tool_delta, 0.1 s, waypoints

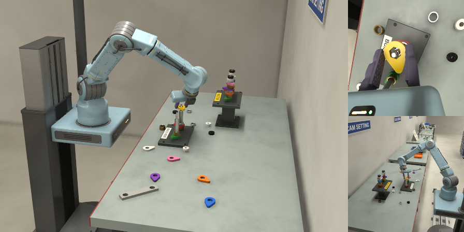R 62 649 1765, -19 82 54, 94 -1 33, 34. Base. Camera 783, 1 37 93, 100 -2 0

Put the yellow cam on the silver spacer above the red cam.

R495500506499500501490 B500500500
